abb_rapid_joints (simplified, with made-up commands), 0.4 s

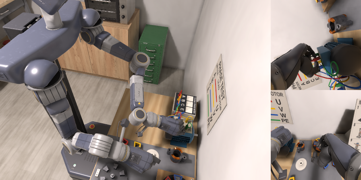R joints 43 20 -16 114 35 -86 16, 498 -282 1009, 28 47 -84, 93 -34 12, 9, tips 17 30 106, 18 64 108, 6 44 74, -10 41 66, -21 39 60. L joints -18 70 -92 55 3 -84 29, 615 -73 969, 55 72 -42, -80 60 -2, 7, tips 17 -31 106, 18 -62 108, 7 -45 63, -10 -43 57, -22 -42 51. Torso joints 612. Base. Camera 498 -593 1743, -14 66 -74, 97 23 1
T_ROB_R: MoveAbsJ [43.2,20.0,-15.9,114.0,35.0,-85.8,16.4], v10, fine, tool0;
T_ROB_R: g_MoveTo 8.9;
T_ROB_R: Set_thumb [17.0,30.0,106.4];
T_ROB_R: Set_index [17.6,64.1,107.6];
T_ROB_R: Set_middle [6.5,43.7,73.9];
T_ROB_R: Set_ring [-9.7,40.5,65.9];
T_ROB_R: Set_little [-21.4,39.1,59.6];
T_ROB_L: MoveAbsJ [-17.9,70.2,-92.3,55.2,2.7,-84.2,28.5], v10, fine, tool0;
T_ROB_L: g_MoveTo 6.6;
T_ROB_L: Set_thumb [16.5,-31.5,105.9];
T_ROB_L: Set_index [17.9,-61.5,107.7];
T_ROB_L: Set_middle [6.5,-44.8,63.5];
T_ROB_L: Set_ring [-9.9,-43.3,56.6];
T_ROB_L: Set_little [-21.8,-41.8,51.2];
Set_torso [611.7];
Set_base [0.0,0.0,0.0];

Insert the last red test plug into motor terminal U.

T_ROB_R: MoveAbsJ [43.2,19.9,-15.9,114.0,35.0,-85.8,16.4], v10, fine, tool0;
T_ROB_R: g_MoveTo 9.0;
T_ROB_R: Set_index [17.5,63.8,107.6];
T_ROB_R: Set_middle [6.5,43.6,73.2];
T_ROB_R: Set_ring [-9.7,40.5,65.4];
T_ROB_R: Set_little [-21.0,39.2,58.9];
T_ROB_L: MoveAbsJ [-21.3,68.6,-95.0,51.4,-0.9,-85.4,30.8], v40, fine, tool0;
T_ROB_L: g_MoveTo 9.3;
T_ROB_L: Set_thumb [17.6,-29.5,105.9];
T_ROB_L: Set_index [17.1,-65.0,107.4];
T_ROB_L: Set_middle [6.5,-43.6,73.8];
T_ROB_L: Set_ring [-9.8,-40.8,64.6];
T_ROB_L: Set_little [-21.0,-39.3,58.2];
